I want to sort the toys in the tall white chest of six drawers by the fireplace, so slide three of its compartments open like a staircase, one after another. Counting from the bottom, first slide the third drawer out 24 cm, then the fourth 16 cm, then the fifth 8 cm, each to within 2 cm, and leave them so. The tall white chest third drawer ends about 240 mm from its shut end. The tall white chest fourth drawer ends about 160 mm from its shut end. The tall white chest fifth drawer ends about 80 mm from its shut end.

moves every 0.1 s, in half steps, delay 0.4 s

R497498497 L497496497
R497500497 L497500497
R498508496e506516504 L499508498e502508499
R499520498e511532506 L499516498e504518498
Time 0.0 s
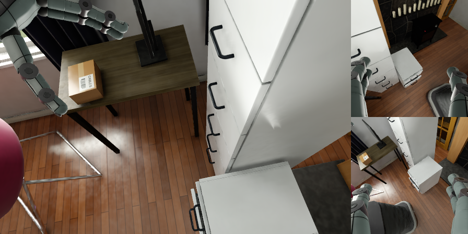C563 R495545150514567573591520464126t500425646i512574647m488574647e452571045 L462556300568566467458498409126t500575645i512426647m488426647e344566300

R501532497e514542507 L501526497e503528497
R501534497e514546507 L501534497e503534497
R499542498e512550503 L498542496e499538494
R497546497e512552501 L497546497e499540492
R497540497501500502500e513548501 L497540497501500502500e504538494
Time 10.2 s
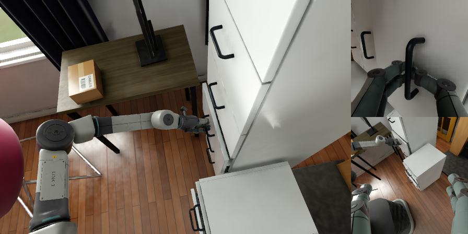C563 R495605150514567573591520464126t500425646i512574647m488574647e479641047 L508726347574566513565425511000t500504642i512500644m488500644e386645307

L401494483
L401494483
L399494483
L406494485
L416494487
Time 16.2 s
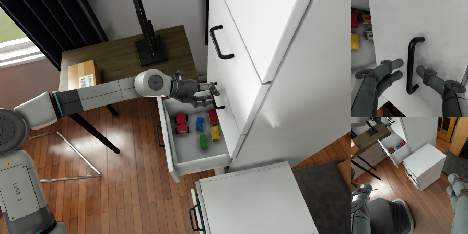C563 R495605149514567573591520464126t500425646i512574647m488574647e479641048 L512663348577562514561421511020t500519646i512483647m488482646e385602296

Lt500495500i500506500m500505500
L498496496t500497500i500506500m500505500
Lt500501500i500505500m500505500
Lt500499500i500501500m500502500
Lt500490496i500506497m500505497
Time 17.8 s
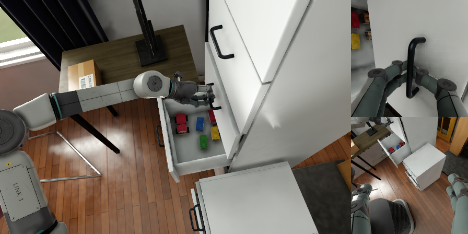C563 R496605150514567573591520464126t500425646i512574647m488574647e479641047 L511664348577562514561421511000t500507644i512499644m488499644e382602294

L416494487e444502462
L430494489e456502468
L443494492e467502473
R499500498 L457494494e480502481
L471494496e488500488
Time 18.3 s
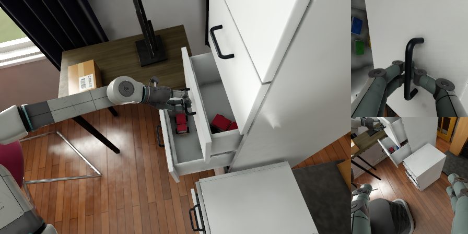C563 R495605149514567573591520464126t500425646i512574647m488574647e480641048 L491664344578562514561421511000t500503643i512500644m488499643e365602285

L484494499e496498495
Le502498499
hold
hold
L493492499t500483490i500510494m500511495
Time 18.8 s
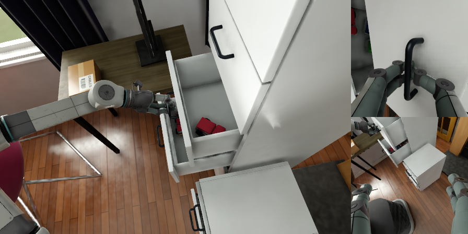C563 R495605149514567573591520464126t500425646i512574647m488574647e480641048 L476664342578562514561421511000t500503643i512500644m488499643e356604278

L491494500t500497499i500500499m500501500
L488494499t500507502i500492502m500493502e493514503
L488492499t500513502i500487502m500487502e489522505
L488490499t500516501i500484502m500484502e487524506
L487488495500502500500i500487501e485532505
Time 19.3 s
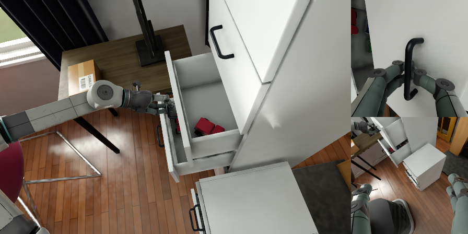C563 R495605150514567573591520464126t500425646i512574647m488574647e480641048 L475664342577562514561421511000t500503643i512500644m488499644e356604278

L481482493t500506500e473560504
L475472494m500497500e467584505
L471454505m500498500e475568503
L474436515502500499500e491530504
L488416517501500497500e508508512
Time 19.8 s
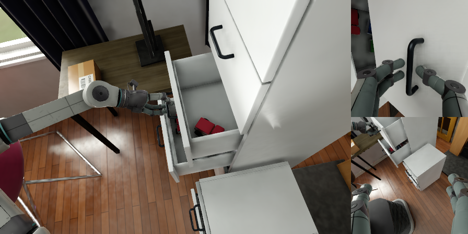C563 R495605150514567573591520464126t500425646i512574647m488574647e479641048 L473662342578562513561421511018t500519645i512484647m488484646e352610278

L504400514e520512528
L517400512e533522542
L524396513501500497500e540508543
L527400511e543480535
L532396507501500497500
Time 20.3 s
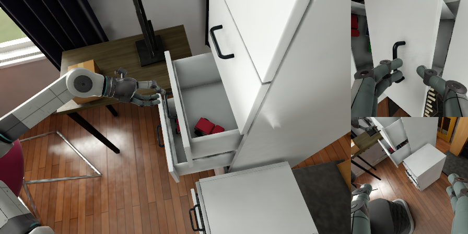C563 R495605149514567573591520464126t500425646i512574647m488574647e479641048 L467646344578561514560420510023t500521645i512480647m488480647e347623279

L537400504501500497500
L544406504
L553408504501500497500
L561414502500500496500
L570428498
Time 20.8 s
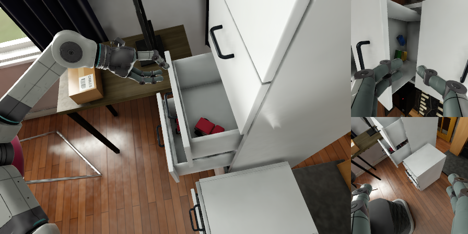C563 R495605150514567573591520464126t500425646i512574647m488574647e479641048 L475619348579560514559420510023t500521645i512480647m488480647e357622288

L579442494
L581472493503498496500
L574498494
L560514496501500497500
L542518500
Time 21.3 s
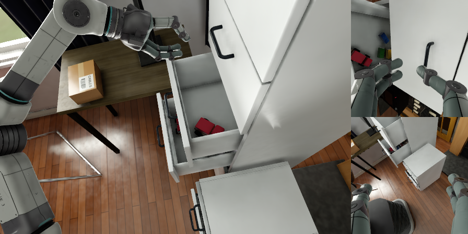C563 R495605150514567573591520464126t500425646i512574647m488574647e479641048 L493597348580559513558419510023t500521645i512480647m488480647e374609295

L527514501
L515508499
L505502497
hold
hold
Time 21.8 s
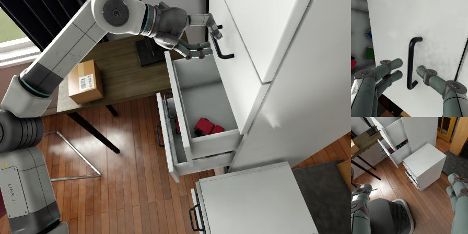C563 R495605150514567573591520464126t500425646i512574647m488574647e479641048 L510599348581558514557418510023t500521645i512480647m488480647e387606298

L502500499t500498500i500503500m500503500
L504504500t500496500i500505500m500505500
L504502498t500496500i500505500m500505500
Lt500496500i500505500m500505500
Lt500496500i500505500m500505500
Lt500496500i500505500m500505500
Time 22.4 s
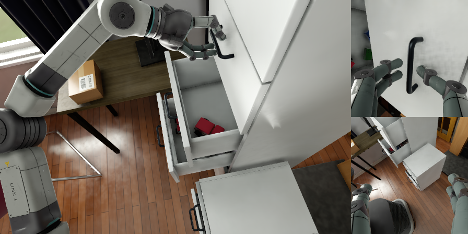C563 R495605149514567573591520464126t500425646i512574647m488574647e479641047 L512600348581557514556418510023t500521645i512481647m488481647e389606299

Lt500496500i500505500m500505500
Lt500496501i500505500m500505500
Lt500496501i500506500m500505500
Lt500499500i500502500m500502500
Lt500492496i500506497m500506497
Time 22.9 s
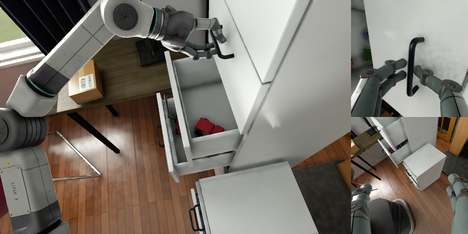C563 R495605149514567573591520464126t500425646i512574647m488574647e479641048 L513601348581557514556418510009t500514645i512488647m488488647e389606299

L495496498t500482490i500513493m500513493
L492496497t500473482i500520488m500520488
R496496497 L485496496t500474483m500519489
L477494493t500474484i500517490
L465492492i500516491m500516491
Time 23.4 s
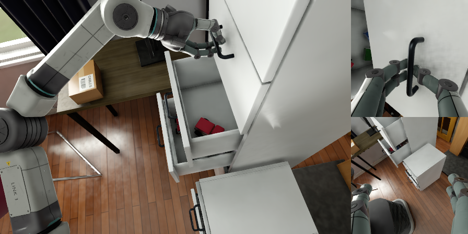C563 R495605150514567573591520464126t500425646i512574647m488574647e479641048 L513601348581557514556418510000t500511646i512495646m488494646e389606299

L455492490
L441492488
L439492489i500517491m500517491
L447494490
L454494491i500517490
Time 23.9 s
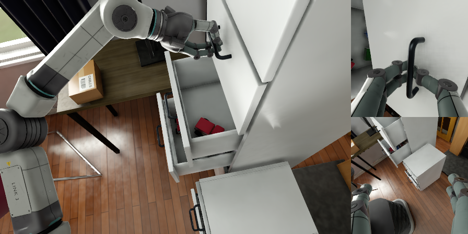C563 R496605150514567573591520464126t500425646i512574647m488574647e479641047 L512602348581557514557418510000t500507643i512500644m488499644e387607299

L463494493i500517490m500517490
L473494495
L485494496
L490494498
hold
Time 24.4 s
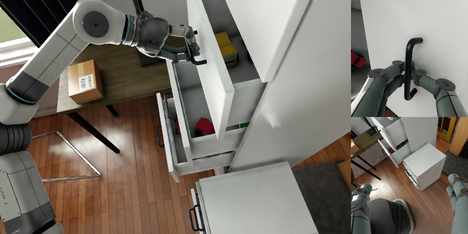C563 R495605149514567573591520464126t500425646i512574647m488574647e479641047 L498601346581557514556418509000t500503642i512500644m488500644e376609296

hold
L492494497t500485491i500510494m500510494
L489494496t500498499i500499500m500499500
L488494497t500508502i500491502m500491502
L488492497t500514502i500486502m500486502
L488490497t500518502i500482502m500482502
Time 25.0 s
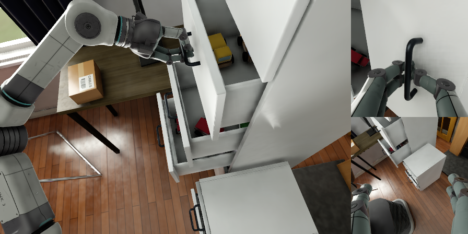C563 R495605149514567573591520464126t500425646i512574647m488574647e479641048 L495601345581557514556418509000t500503642i512500644m488500644e374610295

L487490495t500520501i500481501m500481501
L480484494t500519501i500481501m500481501
L470476492t500518500i500481500m500481500
L453468489t500518500i500481500m500481500
L439464487t500516500i500482500m500482500
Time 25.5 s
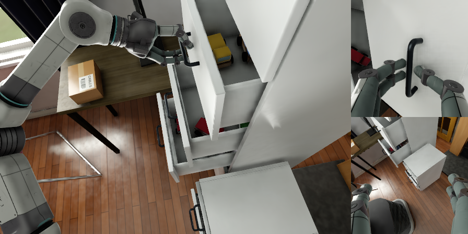C563 R495605150514567573591520464126t500425646i512574647m488574647e479641048 L493601345581557514556418510018t500520645i512484646m488484646e373610294

L429466485t500510500
L429472485e472514487
L444482489t500501500e484524499
L465490492e492516502
L482494495e498506501
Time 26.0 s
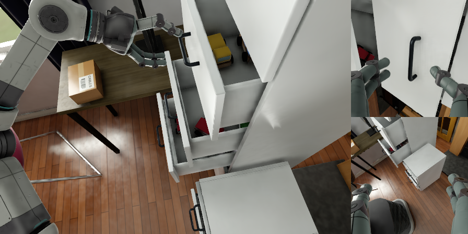C563 R495605149514567573591520464126t500425646i512574647m488574647e479641048 L481594343581557514556418510074t500547646i512456647m488456647e367609291

hold
hold
hold
hold
hold
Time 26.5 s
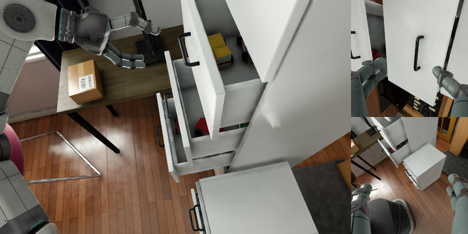C563 R495605150514567573591520464126t500425646i512574647m488574647e480641048 L471591341581557514556418510080t500549646i512452647m488452647e362614289

hold
hold
hold
hold
hold
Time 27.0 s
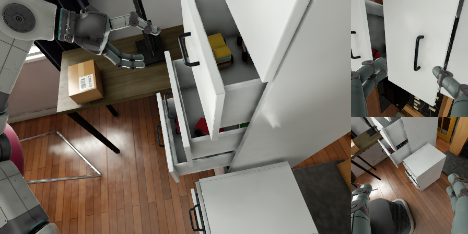C563 R495605150514567573591520464126t500425646i512574647m488574647e480641048 L471591341581557514556418510080t500549646i512452647m488452647e362614289

hold
hold
hold
hold
hold
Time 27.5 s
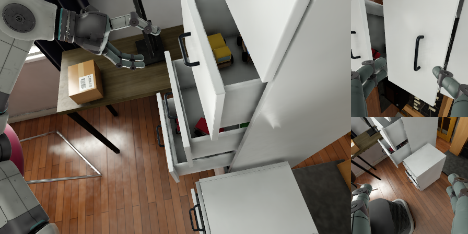C563 R495605150514567573591520464126t500425646i512574647m488574647e480641048 L471591341581557514556418510080t500549646i512452647m488452647e362614289

done
